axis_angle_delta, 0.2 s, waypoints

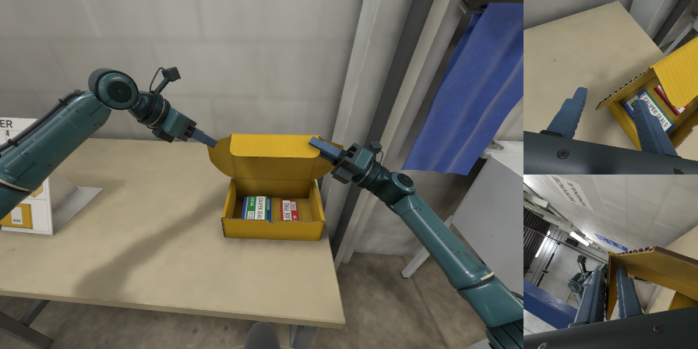R 568 -126 219, 44 84 31, 61 -3 -79, 14. L 593 146 224, 48 -53 -70, -74 -67 0, 55. Base. Head 0 37. Camera 116 0 468, 80 0 -60, 0 -100 0

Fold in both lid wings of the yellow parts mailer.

right rotation: 0.22 0.93 0.30 0.9; gripper: 1.4
left position: 0.0 -0.1 0.0; rotation: 0.01 1.00 -0.05 0.5
base: 0.0 0.0 0.0
head: 0.4 0.1
